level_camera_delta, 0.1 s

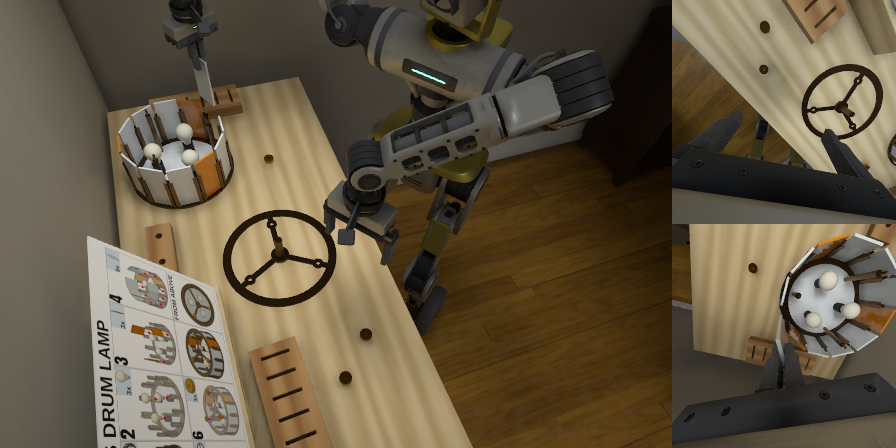R -304 699 965, 0 100 0, -68 0 -74, 5. L 66 723 475, 0 100 0, -84 0 55, 110. Base. Camera 969, 3 81 58, 100 -4 0

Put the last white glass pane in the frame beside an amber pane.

R503533492500497499495 L500500500 B500500500
